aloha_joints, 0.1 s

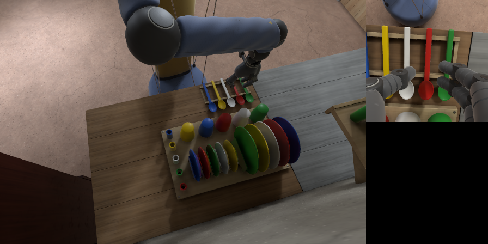R joints 85 6 -112 105 -68 -5 102, 538 141 80, -11 2 -99, 7 100 1, 39, tips 0 -32 177, 15 30 178, -15 29 178. Torso joints 854. Base. Camera 983 -315 927, -37 14 -92, 33 94 1
[1.476, 0.102, -1.958, 1.833, -1.179, -0.087, 1.782, 0.25, 0.000, -0.032, 0.177, 0.015, 0.030, 0.178, -0.015, 0.029, 0.178, 0.854, 0.000, 0.000, 0.000]

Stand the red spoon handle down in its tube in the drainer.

[1.463, 0.099, -1.965, 1.825, -1.173, -0.099, 1.778, 0.21, 0.000, -0.027, 0.177, 0.015, 0.025, 0.178, -0.015, 0.023, 0.178, 0.854, 0.000, 0.000, 0.000]
